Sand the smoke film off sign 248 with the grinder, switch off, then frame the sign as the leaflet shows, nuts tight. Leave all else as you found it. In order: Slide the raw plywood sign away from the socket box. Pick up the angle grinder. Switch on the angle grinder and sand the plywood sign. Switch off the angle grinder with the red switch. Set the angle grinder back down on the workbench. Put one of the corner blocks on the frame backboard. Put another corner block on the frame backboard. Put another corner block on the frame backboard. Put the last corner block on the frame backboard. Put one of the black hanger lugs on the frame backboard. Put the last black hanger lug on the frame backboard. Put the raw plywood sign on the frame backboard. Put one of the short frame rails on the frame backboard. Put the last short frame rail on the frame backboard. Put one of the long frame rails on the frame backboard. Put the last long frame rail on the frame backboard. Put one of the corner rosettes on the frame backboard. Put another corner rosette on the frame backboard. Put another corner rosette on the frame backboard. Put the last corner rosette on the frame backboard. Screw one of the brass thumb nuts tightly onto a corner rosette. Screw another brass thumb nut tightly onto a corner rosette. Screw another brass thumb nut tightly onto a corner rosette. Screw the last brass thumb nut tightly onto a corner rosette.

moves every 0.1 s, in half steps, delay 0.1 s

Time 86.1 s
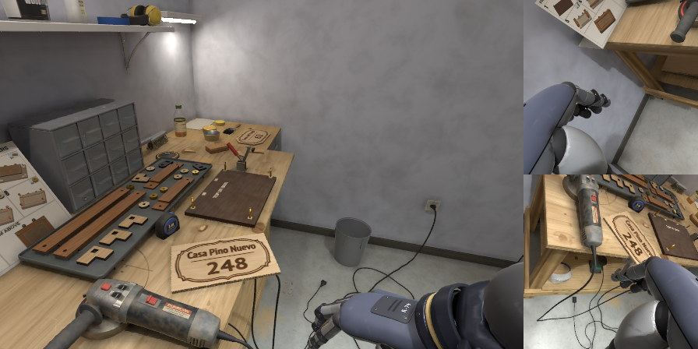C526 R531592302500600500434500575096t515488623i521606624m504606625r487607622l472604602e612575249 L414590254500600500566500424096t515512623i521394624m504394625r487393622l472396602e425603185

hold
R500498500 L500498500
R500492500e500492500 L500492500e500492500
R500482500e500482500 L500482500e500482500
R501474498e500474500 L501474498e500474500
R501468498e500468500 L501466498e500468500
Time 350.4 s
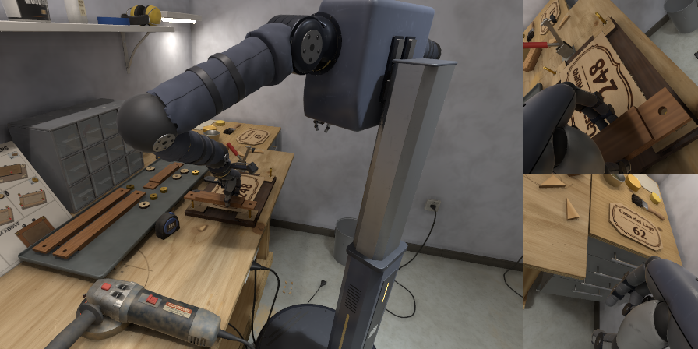C526 R577607593500600500421500561017t515524625i515569626m506544574r491540566l479539560e657516548 L479626455494600501473500404038t515480624i523426625m506427625r490457556l478458551e455537366

L500504500
L500506500
hold
L499502497
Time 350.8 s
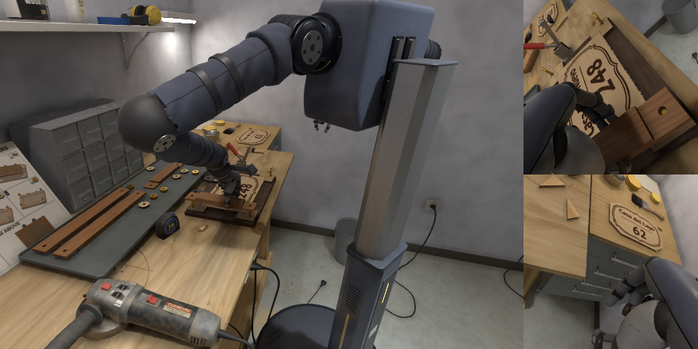C526 R577607593500600500421500561017t515524625i515569626m506544574r491540566l479539560e657516548 L479627455494600501472500404038t515480624i523426625m506427625r490457556l478458551e455537366

hold
L501502496
L503502499
hold
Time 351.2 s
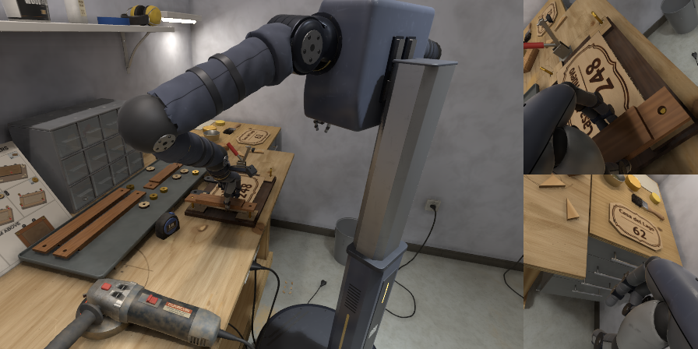C526 R577607593500600500421500561017t515524625i515569626m506544574r491540566l479539560e657516548 L479627454494600501472500404038t515480624i523427625m506427625r490457556l478458551e455537366

L501500503t504472492
L501502503
hold
L500502500
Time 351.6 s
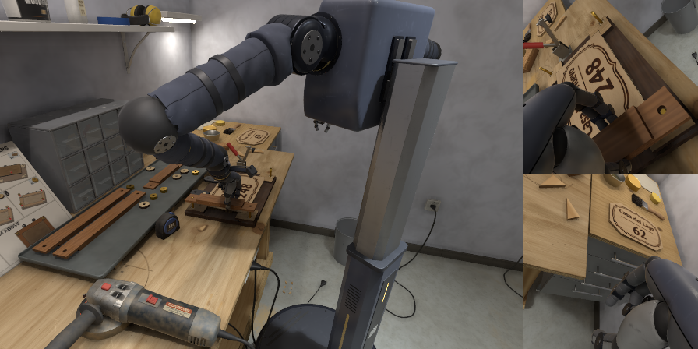C526 R577607593500600500421500561017t515524625i515569626m506544574r491540566l479539560e657516548 L479628455494600501472500404038t515480624i523426625m506427625r490457556l478458551e455538366

hold
L499500497
L499504497
L500508500
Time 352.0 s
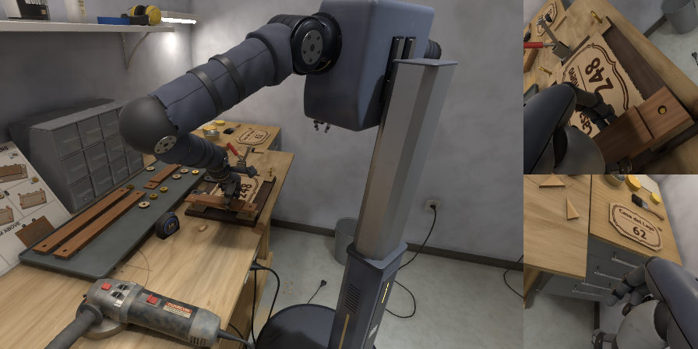C526 R577607593500600500421500561017t515524625i515569626m506544574r491540566l479539560e657516548 L479628455494600502472500404038t515480624i523426625m506427625r490457556l478458551e455538366

hold
hold
hold
L501512498
L501524498
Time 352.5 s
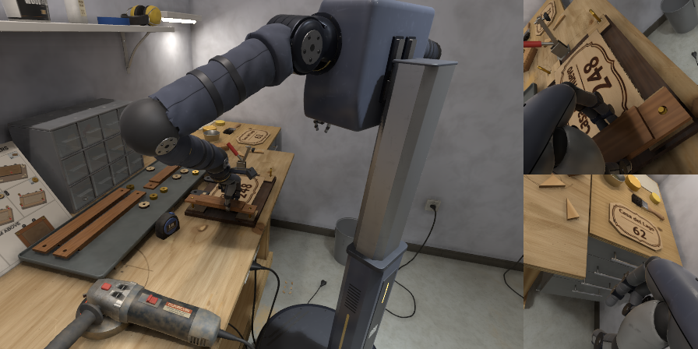C526 R577607593500600500421500561017t515524625i515569626m506544574r491540566l479539560e657516548 L479629455494600501471500404038t515480624i523426625m506427625r490457556l478458551e456539366

L501526498
L501524498
L501520496
L501516496
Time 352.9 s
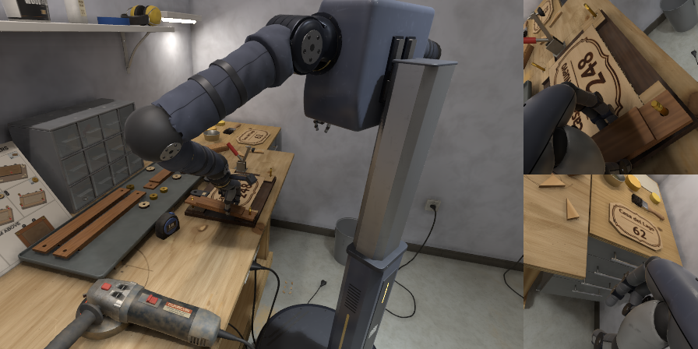C526 R577607593500600500421500561017t515524625i515569626m506544574r491540566l479539560e657516548 L479634455494600502472500404038t515480624i523427625m506427625r490457556l478458551e457542367

hold
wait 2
Lt501485497i500508499m500507498
Lt500501500i500501500m500501500
Lt500502500i500499500m500499500
